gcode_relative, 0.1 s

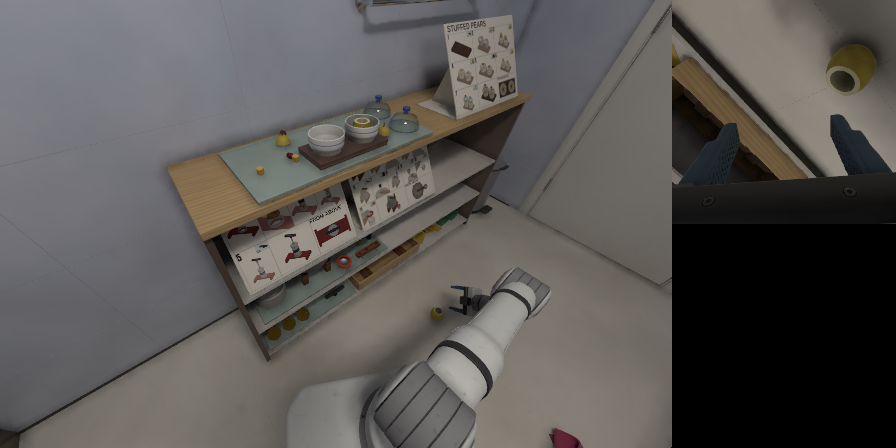R 502 -460 174, 65 25 -72, -76 27 -59, 78. Camera 4 137 1194, 71 -11 -70, -16 -99 0

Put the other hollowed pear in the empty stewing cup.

G91 G1 X1.3 Y0.0 Z-1.5 A-3.0 B-1.0 C2.7 S77.9
